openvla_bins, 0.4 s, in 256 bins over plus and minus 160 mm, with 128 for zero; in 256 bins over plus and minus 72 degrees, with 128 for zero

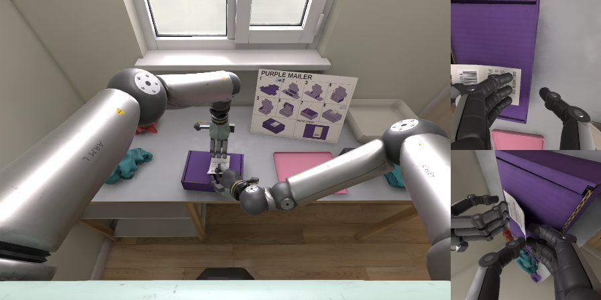R -27 87 709, -44 -20 88, 6 97 25, 0, tips 0 -8 145, 23 13 147, 0 6 145, -23 13 147. L -22 -2 789, -2 71 70, 9 -70 71, 45, tips 0 32 145, 23 -30 146, 0 -30 146, -23 -31 147. Base. Head 0 52. Camera 1480, 0 -61 -79

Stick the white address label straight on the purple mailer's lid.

128 128 128 128 128 128 0 128 128 128 128 128 128 128 128 128 128 128 128 128 136 135 128 128 128 91 128 128 128 128 128 128 128 128 128 128 128 128 128 128 128 128 128
